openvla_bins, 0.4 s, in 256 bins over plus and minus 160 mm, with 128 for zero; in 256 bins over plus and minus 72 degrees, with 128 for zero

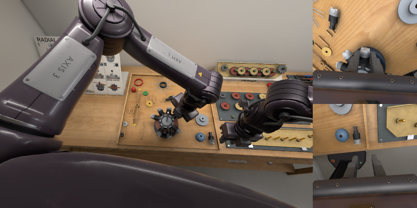R 279 145 533, 0 53 85, 100 7 -4, 31. L 99 47 640, -16 35 92, 59 79 -19, 23. Base. Head 13 58. Camera 649, 0 -53 -85

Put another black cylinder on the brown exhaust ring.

128 128 128 128 128 128 71 127 128 128 128 128 128 89 128 128 128 128 128
